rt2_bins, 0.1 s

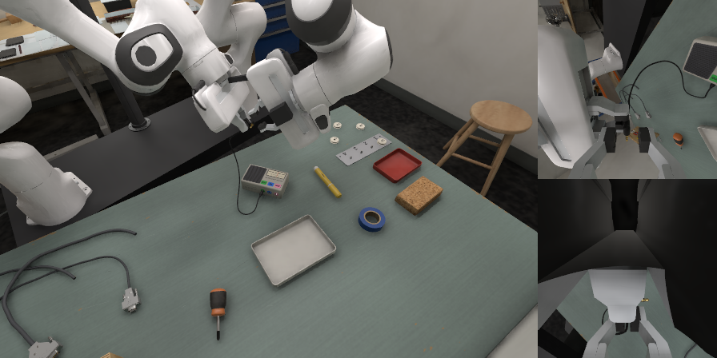R 465 92 1029, 52 20 -83, 62 -76 20, 5. L 489 119 1038, -59 -62 -52, 52 20 -83, 24. Camera 887 -185 1399, -52 42 -75, 67 74 -5

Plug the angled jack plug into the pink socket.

0 128 128 128 128 128 128 254 127 127 127 128 128 128 180
